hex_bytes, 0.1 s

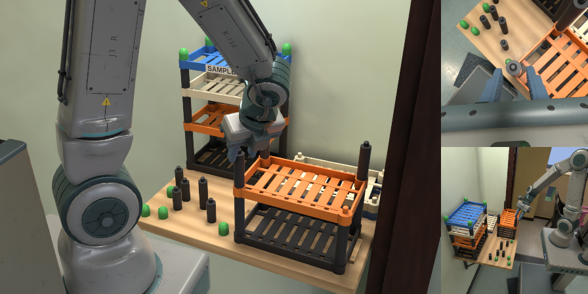R 31 477 856, -19 86 47, 92 0 38, 35. Base. Camera 1473, -1 47 88, 100 3 0

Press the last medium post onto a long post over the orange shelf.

88B80880F7F67E2810AF1800800800
